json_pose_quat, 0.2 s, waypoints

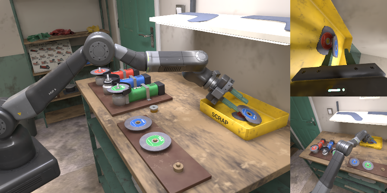R 732 -569 60, 24 -81 -53, 15 -51 84, 36. Base. Camera -54 -884 474, 62 67 -42, 71 -70 -7
{"arm": {"position": [0.732, -0.569, 0.060], "rotation": [0.477, 0.867, 0.126, 0.067], "gripper": 0.036}, "base": [0.000, 0.000, 0.000]}

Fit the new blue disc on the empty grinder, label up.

{"arm": {"position": [0.718, -0.541, 0.090], "rotation": [0.479, 0.866, 0.125, 0.069]}}
